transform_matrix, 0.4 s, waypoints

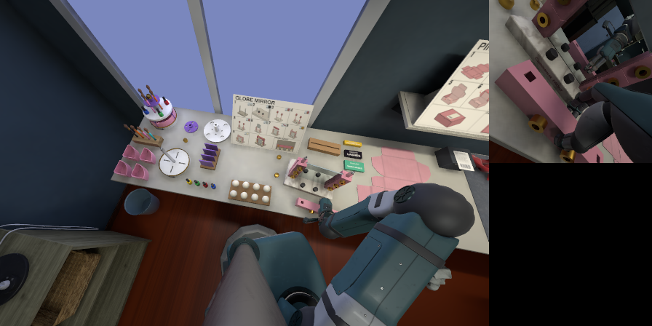R 361 270 41, 21 -12 -97, 51 86 1, 35, tips 15 21 125, 24 71 126, 7 71 125. Base. Head 80 67. Camera -50 231 913, 7 38 -92, 99 -17 0
matrix: -0.832 0.515 0.208 0.361 0.502 0.857 -0.115 0.270 -0.238 0.009 -0.971 0.041; gripper: 0.035; thumb: 0.015 0.021 0.125; index: 0.024 0.071 0.126; middle: 0.007 0.071 0.125
base: 0.000 0.000 0.000
head: 1.398 1.169

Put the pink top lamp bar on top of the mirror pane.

matrix: -0.601 0.799 -0.019 0.363 0.799 0.601 0.022 0.269 0.029 -0.002 -1.000 0.049; gripper: 0.021; thumb: 0.016 0.035 0.122; index: 0.024 0.064 0.124; middle: 0.007 0.065 0.123
head: 1.397 1.169
